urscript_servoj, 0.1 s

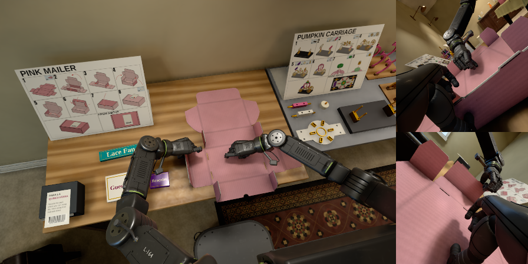R joints 26 18 -51 67 93 -48 -83, 449 26 11, 3 33 -94, 8 94 33, 31, tips 13 9 91, 13 69 91, 5 37 63, -8 34 56, -18 33 50. L joints 33 38 -51 60 120 -65 -103, 480 192 52, 2 -41 -91, -3 91 -41, 33, tips 12 -8 91, 13 -69 91, 6 -37 63, -9 -33 55, -18 -33 50. Torso joints 808. Base. Camera 176 286 925, 41 -14 -90, -20 -98 6
servoj([0.4511, 0.3196, -0.8875, 1.1647, 1.6266, -0.8313, -1.4450]) # right
rq_move(157) # right
set_thumb([0.013, 0.009, 0.091]) # right
set_index([0.013, 0.069, 0.091]) # right
set_middle([0.005, 0.037, 0.063]) # right
set_ring([-0.008, 0.034, 0.056]) # right
set_little([-0.018, 0.033, 0.050]) # right
servoj([0.5732, 0.6545, -0.8838, 1.0529, 2.0893, -1.1427, -1.7961]) # left
rq_move(152) # left
set_thumb([0.012, -0.008, 0.091]) # left
set_index([0.013, -0.069, 0.091]) # left
set_middle([0.006, -0.037, 0.063]) # left
set_ring([-0.009, -0.033, 0.055]) # left
set_little([-0.018, -0.033, 0.050]) # left
set_torso([0.808])
set_base([0.000, 0.000, 0.0000])

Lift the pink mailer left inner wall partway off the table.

servoj([0.4430, 0.3053, -0.8733, 1.1308, 1.6537, -0.8372, -1.4930]) # right
rq_move(151) # right
set_thumb([0.012, 0.006, 0.091]) # right
servoj([0.5905, 0.6620, -0.9271, 1.1140, 2.0105, -1.0840, -1.7021]) # left
rq_move(151) # left
set_thumb([0.013, -0.008, 0.090]) # left
set_index([0.013, -0.070, 0.091]) # left
set_ring([-0.009, -0.034, 0.056]) # left
set_base([0.000, 0.000, 0.0004])
